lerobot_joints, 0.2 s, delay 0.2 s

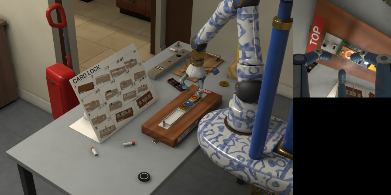R joints 49 19 30 132 -17 32 -91, 368 -123 84, 1 0 -100, 8 100 0, 46, tips 0 -34 133, 26 14 133, -25 14 133. Torso joints 580. Base. Camera -418 1313 1151, 49 -66 -56, -80 -60 0
{"j1.pos": 49.2, "j2.pos": 18.8, "j3.pos": 30.1, "j4.pos": 132.2, "j5.pos": -17.5, "j6.pos": 32.1, "j7.pos": -91.2, "grip.pos": 32, "thumb_x.pos": 0.0, "thumb_y.pos": -34.3, "thumb_z.pos": 133.5, "index_x.pos": 25.7, "index_y.pos": 14.3, "index_z.pos": 132.9, "middle_x.pos": -25.5, "middle_y.pos": 14.4, "middle_z.pos": 132.8, "t1.pos": 580.2, "forward.pos": 0.0, "left.pos": 0.0, "turn_left.pos": 0.0}

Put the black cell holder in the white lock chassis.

{"j1.pos": 39.6, "j2.pos": 24.1, "j3.pos": 20.9, "j4.pos": 119.5, "j5.pos": -16.9, "j6.pos": 38.9, "j7.pos": -64.9, "grip.pos": 36, "thumb_x.pos": 0.0, "thumb_y.pos": -33.8, "thumb_z.pos": 134.2, "index_x.pos": 29.1, "index_y.pos": 17.0, "index_z.pos": 134.5, "middle_x.pos": -28.9, "middle_y.pos": 16.1, "middle_z.pos": 134.5, "t1.pos": 580.2, "forward.pos": 0.0, "left.pos": 0.1, "turn_left.pos": 0.0}
